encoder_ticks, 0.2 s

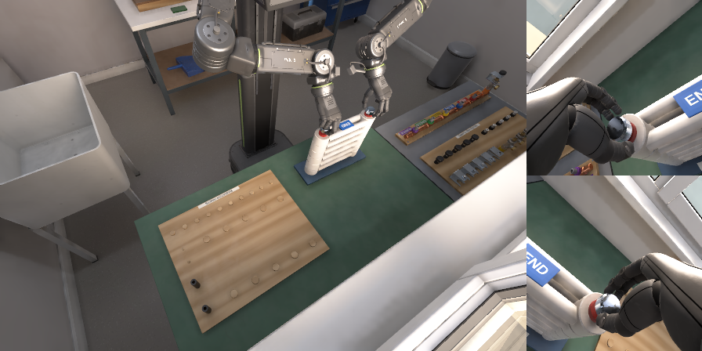R joints 70 38 -98 111 31 -73 87, 501 -103 1042, -2 -2 -100, 100 -2 -2, 23, tips 12 19 104, 20 53 106, 5 55 105, -8 36 47, -18 35 43. L joints 75 34 -105 109 31 -73 98, 505 91 1034, -1 -1 -100, -99 -11 1, 37, tips 13 -15 104, 20 -63 105, 5 -65 105, -8 -34 55, -18 -33 50. Torso joints 928. Base. Camera 885 -583 1642, -46 29 -84, 51 86 2
2848,2486,930,3313,2399,1219,3037,23,12,19,104,20,53,106,5,55,105,-8,36,47,-18,35,43,2897,2437,853,3287,2400,1214,3161,37,13,-15,104,20,-63,105,5,-65,105,-8,-34,55,-18,-33,50,928,0,0,2048

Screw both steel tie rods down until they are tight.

2849,2486,930,3313,2400,1218,3036,8,16,39,99,18,43,102,5,47,102,-8,36,47,-18,35,43,2897,2437,853,3287,2400,1214,3161,36,13,-14,105,20,-64,105,6,-64,105,-8,-34,55,-17,-33,50,928,0,0,2048
